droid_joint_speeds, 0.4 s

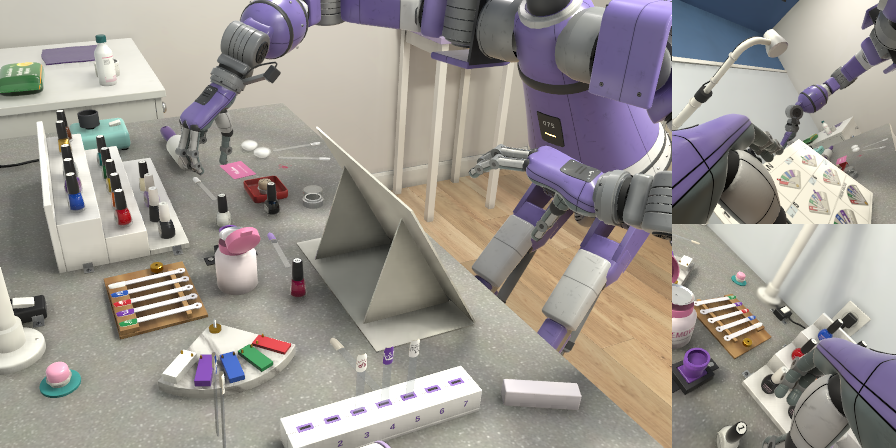R joints 127 70 -102 99 73 -49 31, 581 -336 129, 0 1 -100, 100 9 0, 40, tips 15 19 124, 24 74 126, 6 75 125, -10 40 66. L joints 31 51 15 117 127 -74 -51, 385 192 209, 5 -68 -73, -22 70 -68, 96, tips 15 12 123, 21 -106 124, 4 -106 125, -13 -107 122. Torso joints 351. Base. Camera 1064 688 613, -53 -70 -48, -80 60 1

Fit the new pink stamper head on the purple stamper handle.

[-0.02, -0.44, 0.06, -0.41, -0.13, -0.15, 0.38, 0.58, 0.000, 0.000, 0.000, 0.000, 0.000, 0.000, 0.000, 0.000, 0.000, 0.000, 0.000, 0.000, 0.00, 0.00, 0.00, 0.00, 0.00, 0.00, 0.00, 0.00, 0.000, 0.000, 0.000, 0.000, 0.000, 0.000, 0.000, 0.000, 0.000, 0.000, 0.000, 0.000, 0.000, 0.000, 0.000, 0.000]
